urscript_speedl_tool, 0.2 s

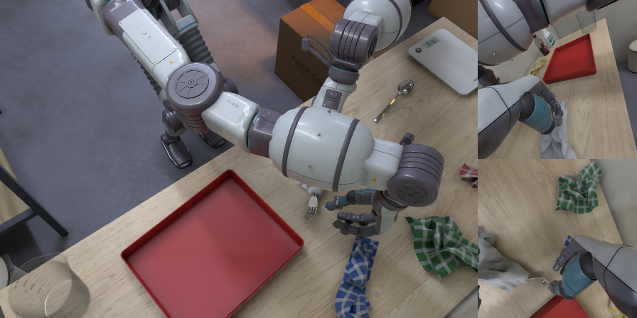R 223 863 361, -69 67 25, 57 73 -38, 24, tips 21 36 154, 30 80 155, 6 80 155. L 185 856 551, 0 100 0, 31 0 95, 0, tips 21 -52 152, 30 -66 154, 5 -63 154. Base. Camera 1790, 0 87 50, 100 0 0

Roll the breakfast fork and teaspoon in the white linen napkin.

speedl(in_tool([-0.007, -0.018, -0.016, -0.18, -0.02, -0.02]), a=5) # right
rq_move(203) # right
set_thumb([0.000, 0.000, 0.000]) # right
set_index([0.000, 0.000, 0.000]) # right
set_middle([0.000, 0.000, 0.000]) # right
speedl(in_tool([-0.001, -0.002, -0.002, 0.01, 0.01, 0.00]), a=5) # left
rq_move(255) # left
set_thumb([0.007, -0.006, -0.002]) # left
set_index([0.000, 0.000, 0.000]) # left
set_middle([0.000, 0.000, 0.000]) # left
set_base([0.000, 0.000, 0.00])
